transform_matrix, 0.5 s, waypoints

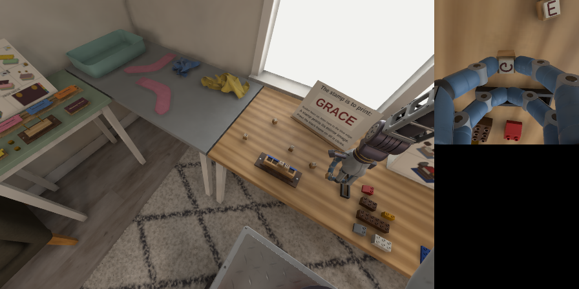R 728 8 57, 0 0 -100, 97 26 0, 14, tips 18 -15 146, 18 15 146, -18 6 142, -18 -5 142. Base. Camera 228 230 691, 47 32 -82, 57 -82 0
matrix: -0.261 0.965 -0.001 0.728 0.965 0.261 0.000 0.008 0.000 -0.001 -1.000 0.057; gripper: 0.014; thumb: 0.018 -0.015 0.146; index: 0.018 0.015 0.146; middle: -0.018 0.006 0.142; ring: -0.018 -0.005 0.142
base: 0.000 0.000 0.000

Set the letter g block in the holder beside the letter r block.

matrix: -0.061 0.998 -0.008 0.674 0.998 0.061 0.001 0.112 0.002 -0.008 -1.000 0.079; gripper: 0.000; thumb: 0.018 0.001 0.139; index: 0.018 -0.008 0.135; middle: -0.018 -0.007 0.136; ring: -0.018 0.007 0.136
